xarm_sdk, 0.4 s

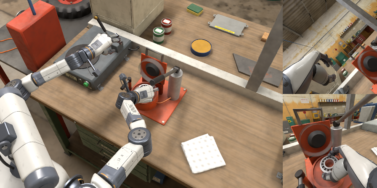R 670 -4 112, 54 40 -74, 67 -74 10, 60, tips 16 9 125, 24 80 125, 5 88 125, -10 41 58, -22 41 52. L 676 150 320, 73 -6 -68, -64 27 -72, 32, tips 15 -24 125, 23 -70 126, 6 -70 125, -10 -40 66, -21 -39 60. Camera -48 -449 1188, 51 33 -80, 52 -85 -2
right.set_servo_cartesian([670.3, -3.5, 111.5, 172.7, -41.5, 47.2])
right.set_gripper_position(534)
right.move_thumb(15.7, 8.9, 124.7)
right.move_index(23.5, 80.0, 125.4)
right.move_middle(5.5, 88.4, 125.3)
right.move_ring(-9.7, 40.9, 57.5)
right.move_little(-21.5, 40.9, 52.4)
left.set_servo_cartesian([675.9, 150.2, 319.8, -133.4, 9.3, -103.1])
left.set_gripper_position(280)
left.move_thumb(15.1, -23.6, 124.6)
left.move_index(23.4, -70.4, 125.6)
left.move_middle(6.3, -70.1, 125.2)
left.move_ring(-9.7, -40.2, 65.9)
left.move_little(-21.0, -39.4, 59.5)

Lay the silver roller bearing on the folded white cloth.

right.set_servo_cartesian([603.8, -56.8, 120.7, 173.1, -41.3, 61.3])
right.set_gripper_position(402)
right.move_thumb(16.2, 37.8, 119.7)
right.move_index(22.5, 72.7, 124.6)
right.move_middle(5.9, 66.5, 121.3)
right.move_ring(-10.2, 42.6, 55.6)
right.move_little(-21.3, 41.3, 51.6)
left.set_servo_cartesian([675.5, 150.2, 320.3, -133.4, 9.4, -103.0])
left.set_gripper_position(281)
left.move_thumb(15.3, -23.5, 124.6)
left.move_index(23.4, -70.7, 125.6)
left.move_middle(6.3, -70.2, 125.1)
left.move_ring(-9.8, -40.2, 65.8)
left.move_little(-21.5, -39.4, 59.0)
